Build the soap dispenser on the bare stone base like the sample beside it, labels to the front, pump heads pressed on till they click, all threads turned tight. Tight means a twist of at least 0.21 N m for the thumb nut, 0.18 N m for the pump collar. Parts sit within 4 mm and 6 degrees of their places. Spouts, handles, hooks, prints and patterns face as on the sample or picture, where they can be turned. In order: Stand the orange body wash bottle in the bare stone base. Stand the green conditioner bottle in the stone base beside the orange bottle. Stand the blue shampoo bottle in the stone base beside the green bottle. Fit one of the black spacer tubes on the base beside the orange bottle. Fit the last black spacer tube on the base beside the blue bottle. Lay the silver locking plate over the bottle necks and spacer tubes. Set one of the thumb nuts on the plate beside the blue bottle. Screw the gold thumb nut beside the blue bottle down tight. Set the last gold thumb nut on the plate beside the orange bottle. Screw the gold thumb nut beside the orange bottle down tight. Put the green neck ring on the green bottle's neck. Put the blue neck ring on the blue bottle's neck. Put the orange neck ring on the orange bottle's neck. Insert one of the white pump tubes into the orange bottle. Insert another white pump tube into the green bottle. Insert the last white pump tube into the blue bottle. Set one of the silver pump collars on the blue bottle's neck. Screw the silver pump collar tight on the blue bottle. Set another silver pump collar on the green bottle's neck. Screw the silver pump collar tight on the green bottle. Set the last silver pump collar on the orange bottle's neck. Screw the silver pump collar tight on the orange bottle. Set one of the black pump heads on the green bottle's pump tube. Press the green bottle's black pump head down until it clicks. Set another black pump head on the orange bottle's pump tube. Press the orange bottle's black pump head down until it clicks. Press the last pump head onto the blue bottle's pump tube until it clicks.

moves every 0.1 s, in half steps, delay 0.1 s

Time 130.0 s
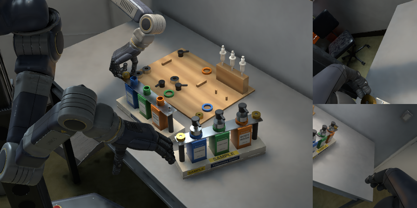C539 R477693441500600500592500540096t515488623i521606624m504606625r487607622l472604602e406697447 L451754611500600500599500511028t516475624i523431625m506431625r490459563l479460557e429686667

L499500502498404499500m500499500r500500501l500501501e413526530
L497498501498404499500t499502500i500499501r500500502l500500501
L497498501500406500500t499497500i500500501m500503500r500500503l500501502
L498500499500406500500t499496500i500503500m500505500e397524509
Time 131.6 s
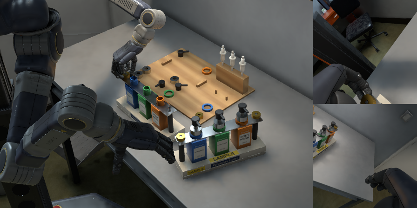C539 R477693441500600500592500540096t515488623i521606624m504606625r487607622l472604602e407698447 L451754612500600500600500509021t518472624i524435625m506435625r490460562l479460556e433685665

L497500501500522500500t498502500i500496500m500496500
Lt498502500i500498500
Li500499500
L497500501498494499500t499501499
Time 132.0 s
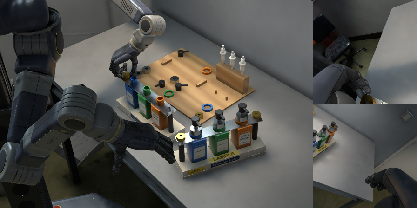C539 R477693441500600500592500540096t515488623i521606624m504606625r487607622l472604602e406697447 L451754612500600500600500491028t517474624i524432625m506431625r490459563l479460557e435684664

L498500499498462499500
L498498499500426500500
L499498502500408500500t500501500i500499500r500500501l500500501e427522532
L498500503500406500500m500499500r500500502
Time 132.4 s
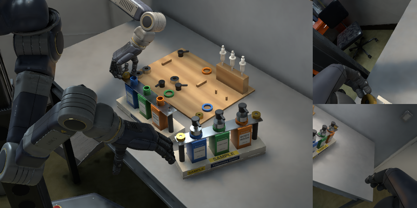C539 R478693441500600500592500540096t515488623i521606624m504606625r487607622l472604602e407697447 L451754611500600500598500520029t516475624i524432625m506431625r490459563l479460557e428687667

L496500502500406500500t499502500i500498500l500500501
L497500501500406500500t499499501i500502501m500502501r500500502l500501502e400526518
L499498502501406498500t499497501i500504501m500504501
L497498501501410498500i500505500m500505500
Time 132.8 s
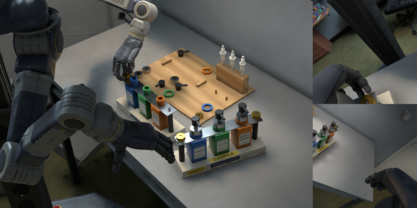C539 R477693442500600500592500540096t515488623i521606624m504606625r487607622l472604602e407697447 L451754611500600500560500580031t516476624i524430625m506430625r490460565l478460558e408692672

L498498499498444499500t500495500i500507500m500506500
L498500499498486499500t500495500i500507500m500506500
L499502502500534500500t500499499i500502499m500501499e544486506
L499502502502572501500t501491498i499503498m500502498r500500499l501500499
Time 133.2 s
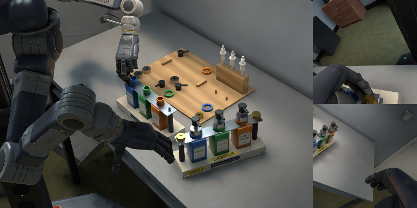C539 R477693441500600500592500540096t515488623i521606624m504606625r487607622l472604602e407697447 L451754611501600500525500597021t515473625i524437626m506436626r490460566l478461560e397695673

L499500502502590501500t501484495i498506497m500505497r500500497l501500497
L499498502500596500500t500480494i498510497m500509497e608472488
L498500499498596499500t498482494r500500497l501500497
L497500501500596500500t497486496i499509498m500507498
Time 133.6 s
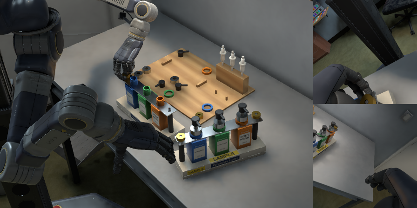C539 R478693442500600500592500540096t515488623i521606624m504606625r487607622l472604602e407697447 L451754611501600500581500559019t519470624i524436625m506436625r490460563l479461557e420689670

L496498502502596501500t498495499i500503499m500502499r500499500l500500501e588470468
L496500502500590500500t499501500i500499500m500498500r500500502
L498500503500556500500t499502500i500498500m500496500
L498500503500514500500t499503500i500497500m500496500
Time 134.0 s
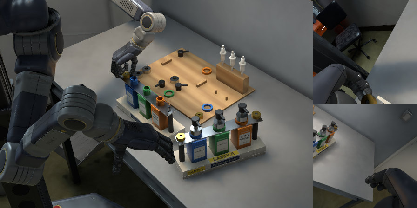C539 R477693441500600500592500540096t515488623i521606624m504606625r487607622l472604602e406697447 L451754611500600500600500501021t520472624i524435626m505436625r490459563l479461557e433685665

L497500501500466500500t499504500i500496500m500496500e479504512
L497498501500428500500m500497500
L498498503500410500500t498502500m500497500l500500501
L497500501500406500500t497501500r500500501e413528530
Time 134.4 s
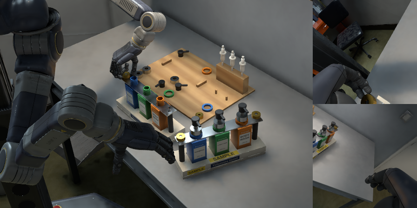C539 R477693441500600500592500540096t515488623i521606624m504606625r487607622l472604602e406697447 L451754611500600500598500520030t519476624i524430626m506431625r490460564l479461557e429686667

L497500501500406500500m501499500l500500502
L497500501498406499500t498496500i500505500m501503500r500500502e399526520
L497500501498406499500t499495500i500506500m501504500
L497498501500410500500t499495500i500507499m500505500
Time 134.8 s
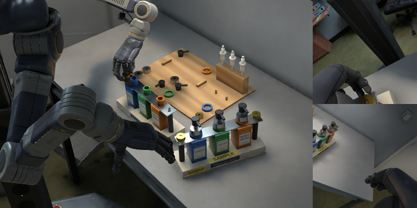C539 R477693441500600500592500540096t515488623i521606624m504606625r487607622l472604602e407698447 L451754611500600500560500580030t516476624i524431626m506430625r490460565l479461559e408692673

L497498501500442500500t499498500i500507499m500505500
L500498500500486500500t500501500i500501500m500505500
L500500500500534500500t501497499i499501499m500501499
L499500502501572498500t501489497i499504498m500503498r500500498l500500499e589474506
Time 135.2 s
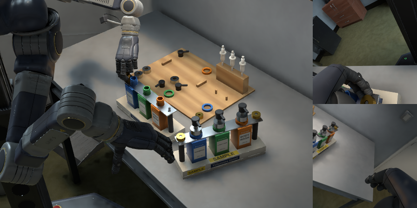C539 R477693441500600500592500540096t515488623i521606624m504606625r487607622l472604602e407698447 L451754611500600500522500598023t515474625i525437626m507435626r490460566l479461560e394696672

L499500502500592500500t501484496i499507498m499504498r500500497l501500497
L500500500500596500500t499485496m499505498
L498500499500596500500t497485496i498509498m500506498r500500497l501499497e602472479
L497498501500596500500t497488497i498508498l500500498
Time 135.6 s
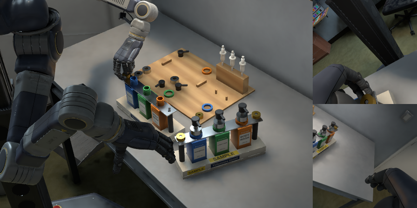C539 R478693442500600500592500540096t515488623i521606624m504606625r487607622l472604602e407697447 L451754611500600500581500559019t519470624i524435626m505436624r491460563l479461557e420689670

L497498501500594500500t498496499i500504499m500501500r499500500l500500501
L498500499500590500500t498501500i501499500m500499500r500500502e577472466
L498500499500558500500t496503500i501497500m500498500
L498500499500516500500t497504500i500496500m500497500
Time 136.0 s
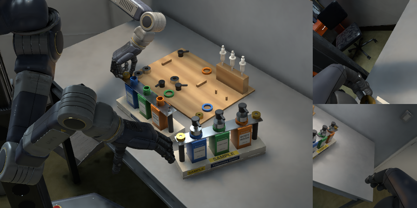C539 R477693442500600500592500540096t515488623i521606624m504606625r487607622l472604602e407698447 L451754612500600500600500502020t522471624i524436625m506435625r490460563l479461557e433685665

L497500501500466500500t498504500i500496500m500496500
L496500502500428500500m500497500
L495500504500410500500i500497500e424524532
L496500502500404500500t498501500i499498500r500500501l500500501
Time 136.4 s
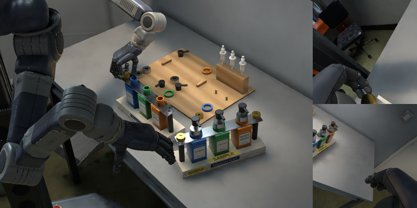C539 R477693441500600500592500540096t515488623i521606624m504606625r487607622l472604602e407698447 L451754611500600500598500520029t518475624i525431626m506431625r491460564l479461557e429687667

L499498502501404498500m500499500r500500502l500500502
L498498499501406498500t497497500i499504500m501503500e400526518
L498500499500406500500t498496500i500506500m501504500
L497500501498412499500t499496500m500504500e395522500
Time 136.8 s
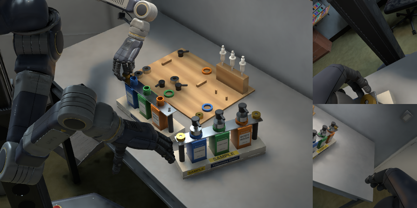C539 R477693441500600500592500540096t515488623i521606624m504606625r487607622l472604602e406697447 L451754611500600501560499580030t516475624i524430626m506431625r491460566l479461559e408692672

L497498501498444499500t500499500i500506500m500504500
L497498501500480500500t500501500i500506500m500504500
L500500500500496500500i500500499m500505500
Lt501493499i499503499m500502499
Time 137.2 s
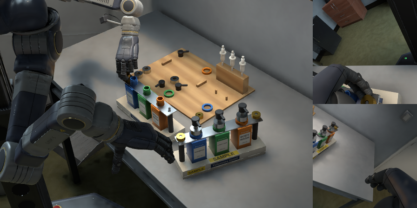C539 R477693441500600500592500540096t515488623i521606624m504606625r487607622l472604602e407697447 L451754611500600500520500598023t515474624i524437626m506435625r491460566l479461559e393696672

L498500503500506500500t501485497i499506498m500503498r499500497l500500498
L498500503500538500500t502479494i498510497m500506497
L497500501500574500500t501482494i498511497r500500497l501500497
L497500501500592500500t500482495i498512497m499508497r500500497e608472499
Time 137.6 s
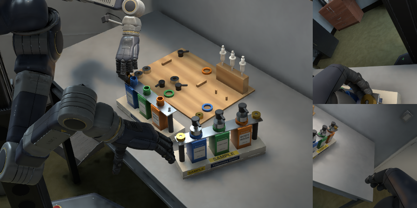C539 R477693441500600500592500540096t515488623i521606624m504606625r487607622l472604602e407697447 L451754611500600500531500595020t516471624i524436626m506436625r490460564l479461558e397695672

L496500502500596500500t497482494i499513496l501499498
L497500501501596498500t494483494r500500497l500500498
L498500499500596500500t494487496i499510497m501506498e597472472
L496500502500596500500t498495499i499504499m501501500r500499500l500501500
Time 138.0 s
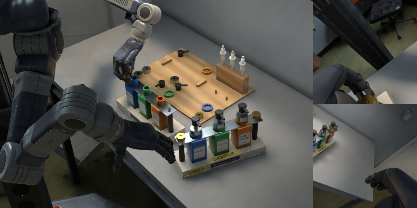C539 R477693441500600500592500540096t515488623i521606624m504606625r487607622l472604602e407698447 L451754611500600500590500544018t521471624i525437626m505438624r490460560l479460555e425688669

L498498499500590500500t500501500i499498500m500499500r500500502l500500501
L501498498500558500500t498502500i499497500m500498500
L499500497500516500500t497504500i500495500m500497499e515490493
L497500501500466500500t499504500i500496500m500496499
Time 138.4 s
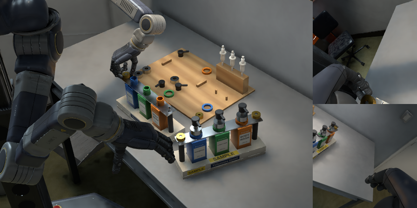C539 R477693441500600500592500540096t515488623i521606624m504606625r487607622l472604602e407698447 L451754611500600500600500494022t522472624i524435626m505435625r490460561l478461555e434685664

L496500502500426500500t497505500i500494500m500495500r500500502l501500502
L496500502500410500500t496503501i500496500l500500502e426524534
L496500502499406497500t496502501i500498500m501498501r500500502
L497500501501406498500t497500500r500500502l500500502
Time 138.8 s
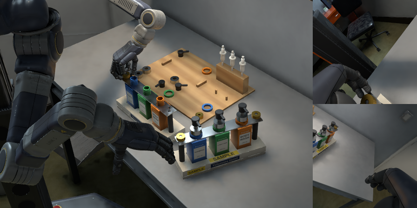C539 R477693441500600500592500540096t515488623i521606624m504606625r487607622l472604602e406697447 L451754611500600500593500537032t519477624i524429626m505430625r490460563l479461557e424688669

L498498499500406500500t498495499i500505499m501503500r500500503e400526518
L499498502498406499500t498494500i500506500m500505500
L499500502498410499500i500506500m500505500l500500501
L497500501500444500500t500496500i500505500m500505500e433512498
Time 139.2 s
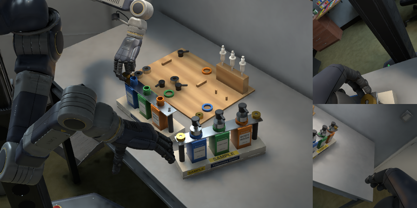C539 R477693441500600500592500540096t515488623i521606624m504606625r487607622l472604602e407697447 L451754612500600500537500593025t515473625i524433626m506433625r490460566l479461559e396696672

L497498501500486500500t500501500i500506500m500505500
L498500499500534500500t501498500i500501500m500501500
L499500502500572500500t501491498i499503499m500503499r500500499l501500499
L499500502500590500500t501482495i499506497m500505497r500500497l501500497
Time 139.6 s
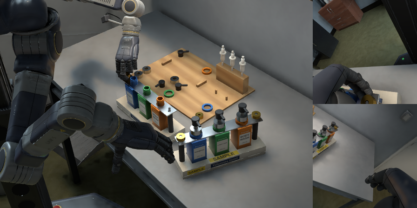C539 R477693441500600500592500540096t515488623i521606624m504606625r487607622l472604602e407697447 L451754611500600500539500592023t516474625i524436626m506435626r490460566l478461560e403694673

L500500500500596500500t500479493i498510497m499508496e610470489
L497498501500596500500t499481494r500500497l501500497
L496498499500594500500t497485496i499509498m500506498
L494498501500594500500t497495499i500504499m501502500r500499500l500500501e588470468
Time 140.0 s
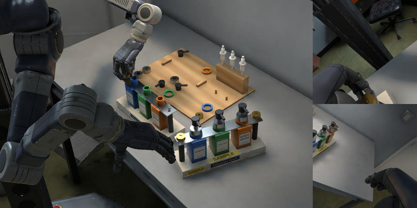C539 R478693441500600500592500540096t515488623i521606624m504606625r487607622l472604602e407697447 L451754611500600500590500544019t520470624i523435626m505437624r490460563l479461556e424688669

L496498502500592500500t497501500i501500499m501498500r500500502
L497498501500560500500t497502500i500498500m501497500
L498500499t496503500i500496500m500497500
Lt498504500i500495500m500496500
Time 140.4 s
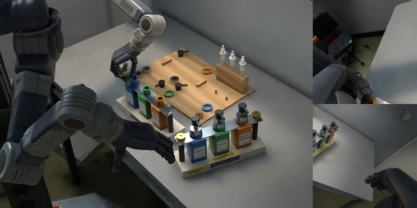C539 R477693441500600500592500540096t515488623i521606624m504606625r487607622l472604602e406697447 L451754611500600500600500493023t519472625i524434625m506434625r491460564l479461557e435684664

Lt498504500i500496500m500496500l500500501
Lt498503500r500500501
L499500502500484500500l500500502
L499500502500444500500t498501500
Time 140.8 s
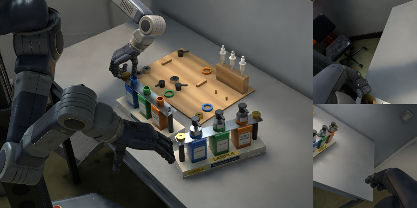C539 R477693441500600500592500540096t515488623i521606624m504606625r487607622l472604602e407697447 L451754611500600500600500492031t517477625i524430625m506430625r491460565l479461558e435684664

L496500502500408500500e427524535
L495500504500396500500t499500500
L496498502499396497500
L497498501499396497500e390528521
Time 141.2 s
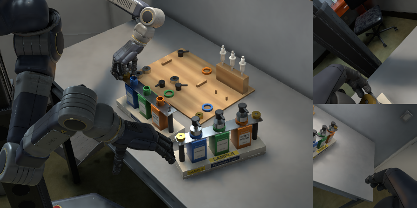C539 R477693441500600500592500540096t515488623i521606624m504606625r487607622l472604602e407698447 L451754612500600500582500557032t515477625i524430625m506430625r491460565l479461560e414691671

L500498500500412500500t500494500i500505500m500505500
L500500500499452502500
L498500499t500494500i500505500m500505500
Lt500497500i500506500m500505500
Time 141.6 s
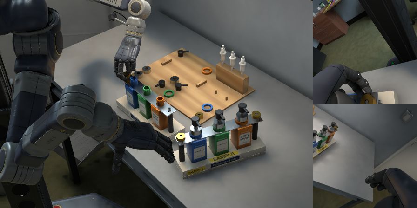C539 R477693442500600500592500540096t515488623i521606624m504606625r487607622l472604602e407698447 L451754611500600500543500590025t515473625i524433625m506433625r491460565l479461560e402694673

L497500501500506500500t500500499m500505500
L497500501501516498500t500493498i499503499m500502499
L498500503501524498500t501483495i498506497m500505497r499499498l500500498
L498500503500526500500t502475492i498510496m500508496r500500497
